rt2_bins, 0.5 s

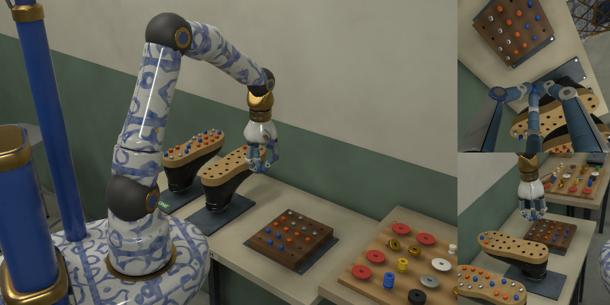R 457 164 194, -1 -1 -100, -75 67 0, 8, tips 0 -11 146, 11 6 146, -10 6 146. Base. Camera -112 -859 862, 37 80 -47, 90 -43 -2

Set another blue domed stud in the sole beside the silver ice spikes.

0 169 207 140 128 128 123 255 128 128 128 128 128 128 128 128 128 128 128 128
